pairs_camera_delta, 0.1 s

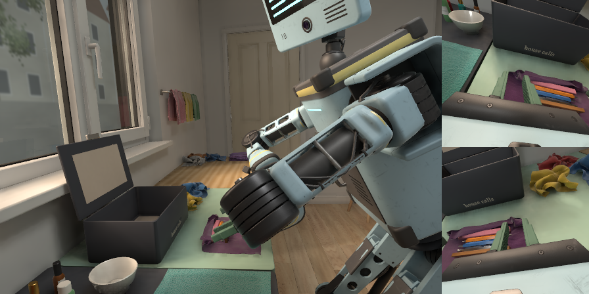R 14 215 934, -86 47 18, 12 -14 98, 29. L -10 245 744, -86 48 18, 13 -14 98, 30. Base. Camera 389, -5 -99 -14

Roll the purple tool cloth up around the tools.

R: position x=+6 y=-6 z=-1 rotation rx=-0.5 ry=+0.3 rz=-1.7 | L: position x=+6 y=-6 z=-2 rotation rx=+0.0 ry=+0.2 rz=-1.4 grip=+1
